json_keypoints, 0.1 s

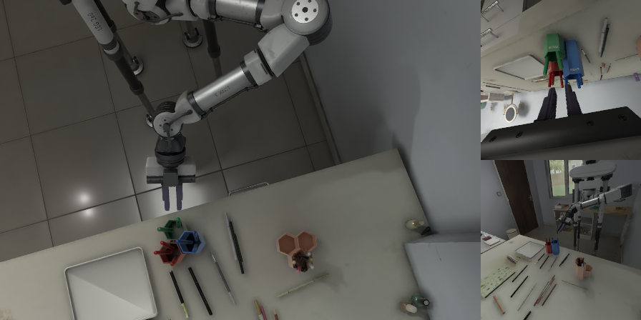R 663 -178 172, 67 -38 -63, 42 90 -10, 18. Camera 832 -70 1258, -17 8 -98, 45 89 -1
{"arm": {"points": [582.2, -131.9, 247.8, 655.3, -194.5, 173.7, 671.0, -160.5, 170.0]}}

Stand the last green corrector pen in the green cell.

{"arm": {"points": [583.6, -131.5, 270.1, 648.1, -212.5, 198.3, 680.2, -143.6, 190.1]}}
